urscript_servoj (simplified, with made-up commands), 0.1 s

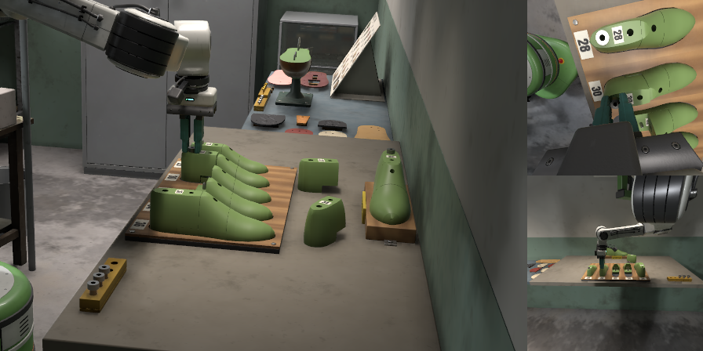R joints -22 79 -107 130 69 -81 14, 388 410 87, -4 5 -100, 63 78 1, 15. Torso joints 475. Base. Camera 1854 -397 566, -79 53 -31, 55 84 5
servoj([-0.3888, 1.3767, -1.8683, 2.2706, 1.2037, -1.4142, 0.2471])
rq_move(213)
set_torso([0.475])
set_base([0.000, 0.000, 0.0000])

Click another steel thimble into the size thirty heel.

servoj([-0.3888, 1.3679, -1.8794, 2.2634, 1.1908, -1.4095, 0.2440])
rq_move(173)
set_base([0.000, 0.000, 0.0004])
